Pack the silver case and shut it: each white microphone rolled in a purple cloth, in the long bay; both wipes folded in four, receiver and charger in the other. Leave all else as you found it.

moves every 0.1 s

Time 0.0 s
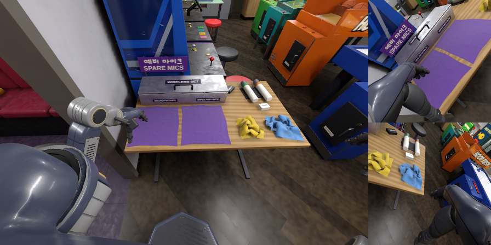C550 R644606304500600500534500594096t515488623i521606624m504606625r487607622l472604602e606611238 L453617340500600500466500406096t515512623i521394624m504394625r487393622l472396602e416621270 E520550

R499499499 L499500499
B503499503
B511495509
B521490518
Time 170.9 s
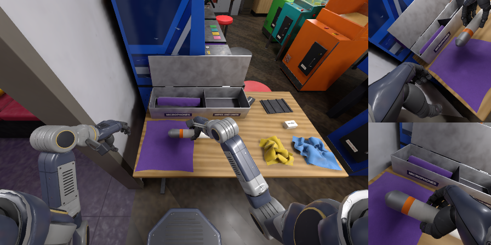C552 R512638344465594500500500600037t515519624i521571625m504570626r488569621l473570609e570630261 L439623325503600506463507407064t515492624i521414625m504413625r488413621l472411609e424628245 E500552

hold
hold
hold
hold
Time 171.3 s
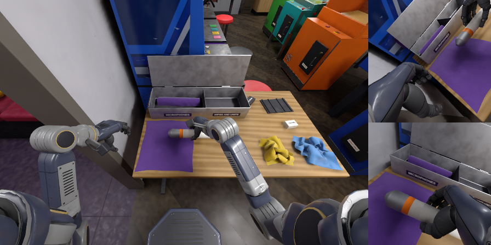C552 R511638343464593500500500600037t515519624i521571625m504570626r488569621l473570609e566630260 L438623324502600506463506407064t515492624i521414625m504413625r488413621l472411609e421628244 E500552

hold
L499499498
hold
Rt501526493
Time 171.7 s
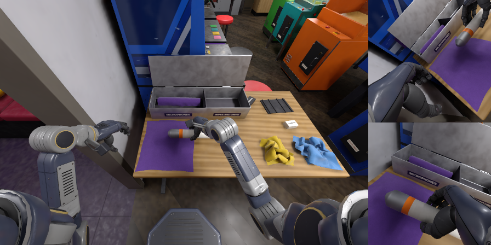C552 R511638343464593500499500600037t515519624i521571625m504570626r488569621l473570609e567630260 L438623324503600506463506407064t515492624i521414625m504413625r488413621l472411609e422628244 E500552

hold
hold
R496499499
R490499499
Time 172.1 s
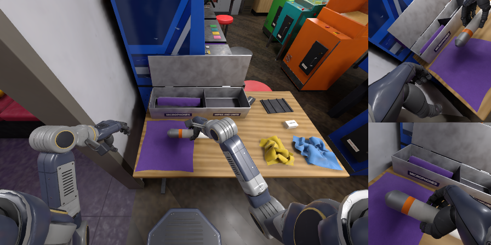C552 R509638343464593500500500600037t515519624i521571625m504570626r488569621l473570609e567630261 L438623324503600506463506407064t515492624i521414625m504413625r488413621l472411609e422628244 E500552

R484500499
R478502499
R475503498
R476505498
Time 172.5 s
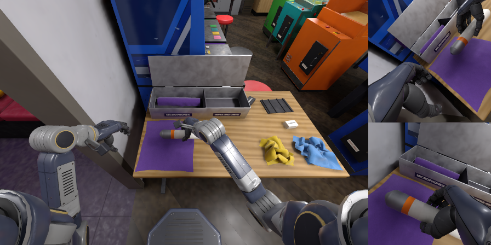C552 R500640343464593500499500600037t515519624i521571625m504570626r488569621l473570609e566629265 L438623324502600506463506407064t515492624i521414625m504413625r488413621l472411609e422628244 E500552

R478506498
R479507499500501500500
R480508499
R482509499
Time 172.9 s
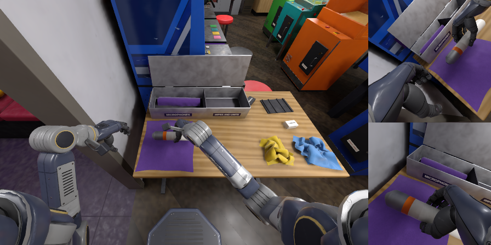C552 R490644343464593500500500600037t515519624i521571625m504570626r488569621l473570609e564628269 L438623324503600506463506407064t515492624i521414625m504413625r488413621l472411609e422628244 E500552

R483510498
R484511498
R485514498
R486518498
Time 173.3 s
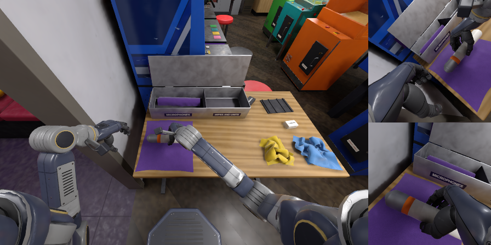C552 R483650343464593500500500600037t515519624i521571625m504570626r488569621l473570609e562627271 L438623324503600506463506407064t515492624i521414625m504413625r488413621l472411609e422628244 E500552

R491519499e499500500
R496517499e501501498
R500513499e501501497
R500510498
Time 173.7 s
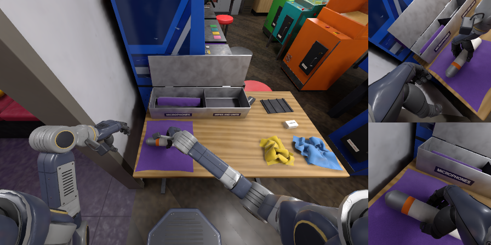C552 R481657343464593500500500600037t515519624i521571625m504570626r488569621l473570609e562628270 L438623324503600506463506407064t515492624i521414625m504413625r488413621l472411609e422628244 E500552

R501506499
hold
hold
Rt501525494i499487497m500493498
Rt500512498i500494499m500497499r500499500l500499500
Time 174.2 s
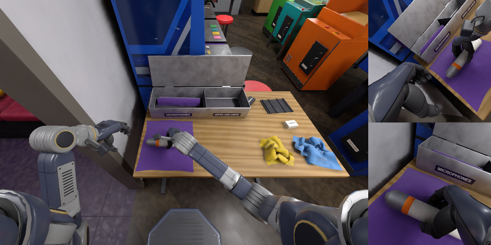C552 R481658343464593500500500600037t515519624i521571625m504570626r488569621l473570609e562628270 L438623324503600506463506407064t515492624i521414625m504413625r488413621l472411609e422628244 E500552

Rt500499500i501500500m500501500r500501500l500501500
Rt500498500i500502500m500502500r500502500l500502500
R500499499t500497500i500503500m500503500r500504500l500503500
Rt500497500i500504500m500504500r500504500l500504500
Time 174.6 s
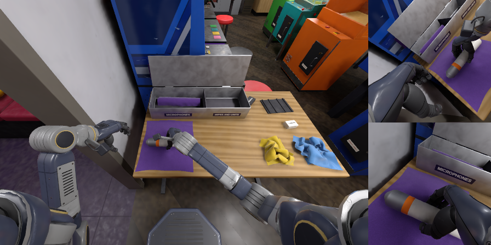C552 R481658343464593500500500600041t515517624i521573625m504571626r488570621l473571609e562628270 L438623324503600506463506407064t515492624i521414625m504413625r488413621l472411609e422628244 E500552

Rt500493500i500508500m500511500r500510500l500511500
Rt500495500m500510499r500510500
Rl500507500
Rl499504500
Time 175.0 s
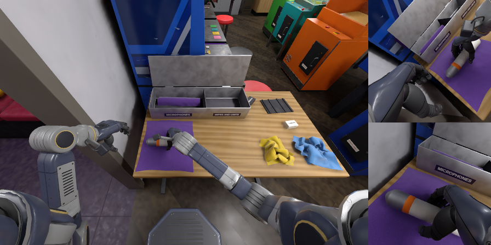C552 R481658343464593500500500600056t515511624i521581625m504582625r488582621l473583609e562628270 L438623324503600506463506407064t515492624i521414625m504413625r488413621l472411609e422628244 E500552

Ri500501500
Rt500501500
hold
hold
R501492499 L504503497t500495500i500506500m500505500r500505500l500504500
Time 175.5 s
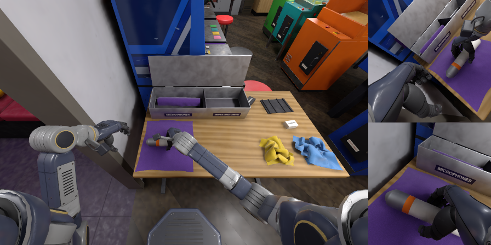C552 R481658343464593500500500600056t515511624i521582625m504583625r488583621l472585609e562628270 L438623324503600506463506407064t515492624i521414625m504413625r488413621l472411609e422628244 E500552

R501484499 L509508495499501500500l500509500
R502479498 L513512493499502501500i500505500m500505500r500505500l500504500
R504476496500498499500 L516515492499502501500t500496500i500505500m500505500r500505500l500503500
R509476490501495495500 L518517493499502501500t500496500m500505500r500505500l500502500
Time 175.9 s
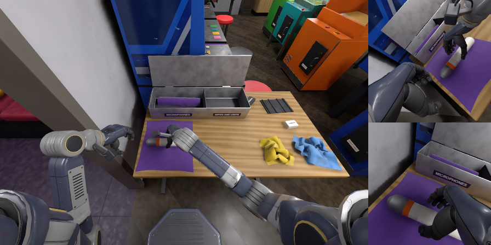C552 R482650342465594500499500600056t515511624i521582625m504583625r488583621l472585609e562627272 L443628322502600504461505408052t515487624i521421625m504420625r488419621l473418610e432631241 E500552

R513480486501492493500 L517517494499502501500t500496500
R509489489500494495500 L511510496t500495500i500503500
Lt500499500i500500501
Li500499500
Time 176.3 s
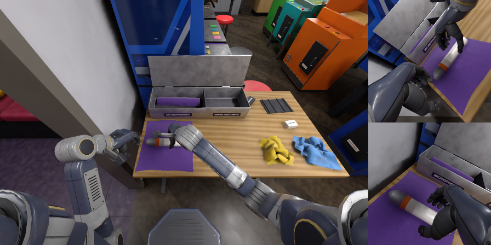C552 R485645338472596498492500600056t515511624i521582625m504583625r488583621l472585609e562627272 L447633321501600504460504409044t515482625i521424626m504423625r488423621l473421610e445633240 E500552

L499500499t500501500
hold
R502499497500499500500t500504500i500496500m500496500r500496500l500497500 L502501498
R507497489501495496500t500505500i500495500m500495500r500495500l500496500 L508508497500501500500
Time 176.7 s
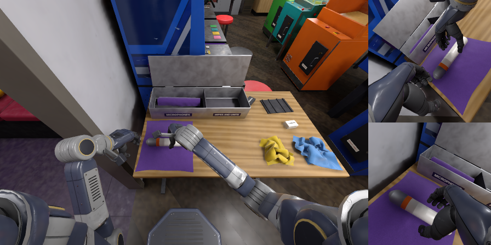C552 R486645338472596498491500600055t515512624i521581625m504582625r488582621l473584609e563627272 L447633320501600503460504409045t515483625i521423625m504423625r488423621l473421610e447633240 E500552

R513496481501492493500m500495500l500496500 L514515496499501500500e548498497
R516499475502490492500t500504500m500499500l500497500 L518518495498501501500
R517503473502490491500t500511498i499494499m500498499e505507476 L518520495
R515507473502490491500t500502500i500498500m500499500 L516520496499501501500
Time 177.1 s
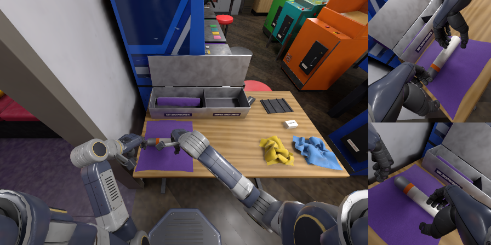C552 R492645328484599497478499597043t515519624i521576625m504578625r488578621l473580609e564629264 L454641319501600502458502409045t515483625i521423625m504423625r488423621l473421610e468630238 E500552

R514509474502489491500t500498500i500501500 L515521496499501501500
R510511478502490492500 L512522498499500501500
R507513483502491493500 L510522499
R505517488501493494500 L508521499e516491493
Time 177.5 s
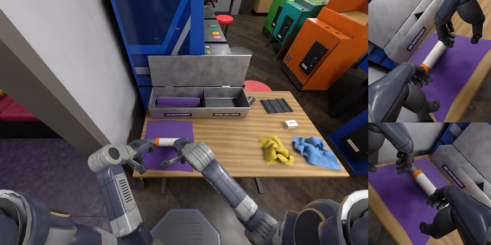C552 R497650319496600499463500593044t515518624i521577625m504577625r488578621l473579609e561632247 L459651318500600500458500409045t515483625i521423625m504423625r488423621l473421610e479626233 E500552

R503519491501496496500 L506518499e513493495
R502517494500497498500 L504514499500500500500e508495497
R501513497500498499500 L502510499
R501507499 L501505499
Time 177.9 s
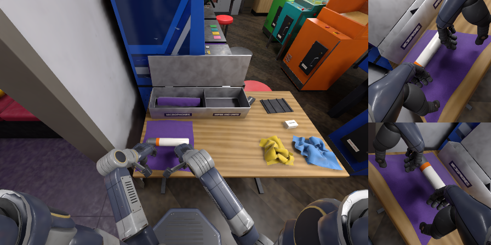C552 R498657317500600499458501591044t515517624i521577625m504577625r488578621l473579609e554632236 L461657318500600500458500409045t515483625i521423625m504423625r488423621l473421610e483623231 E500552

hold
hold
hold
R500501499 L500500499
R500503499 L500502499
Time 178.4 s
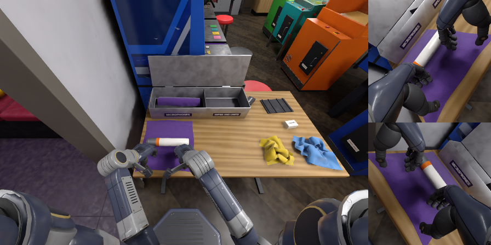C552 R498658317500600499458501591044t515517624i521577625m504577625r488578621l473579609e553632234 L461658318500600500458500409045t515483625i521423625m504423625r488423621l473421610e483623231 E500552

R500505499 L500505499
R500505499 L500506500
R500505499 L500506500
R500505499 L500505499
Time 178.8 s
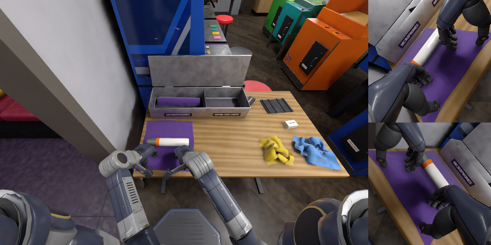C552 R498660317500600499458501591044t515517624i521577625m504577625r488578621l473579609e552632232 L462660318500600500458500409045t515483625i521423625m504423625r488423621l473421610e483623230 E500552

R500504499 L500503499
R500505499 L500504499m499500500
Rt500499501
hold
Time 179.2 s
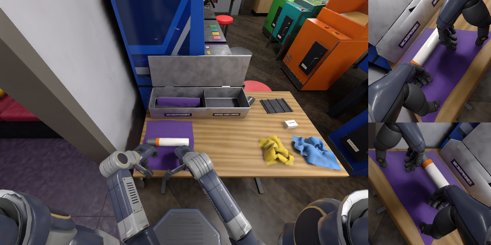C551 R498660318500600500458500591044t515517624i521577625m504577625r488578621l473579609e551632233 L461660319500600500458500409045t515483624i521423625m504423625r488423621l473421610e483623231 E500552

Ri500500501
Rt499498500 Li500501500
Rt500503500i500496500m500496500r500496500l500497500 Lt501496500i500504500m500504500r500504500l500503500
Rt500511500i500489500m500489500r500489500l500489500 Lt501489500i500512500m500512500r500511500l500510500
